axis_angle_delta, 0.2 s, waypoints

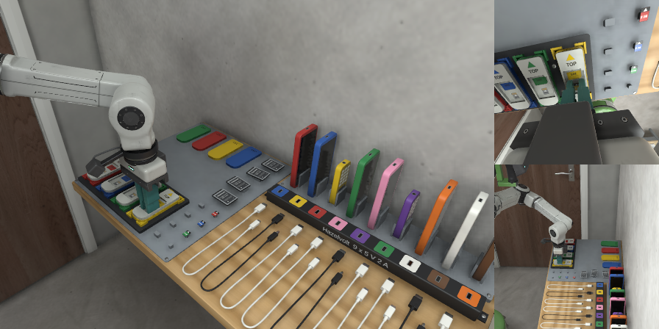R 657 124 28, 0 0 -100, 1 -100 0, 10. Base. Camera 364 -412 544, 61 54 -58, 67 -74 2

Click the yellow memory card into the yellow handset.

position: 0.0 0.0 0.5; rotation: 0.72 -0.64 0.28 0.1; gripper: 2.5
base: 0.0 0.0 0.0
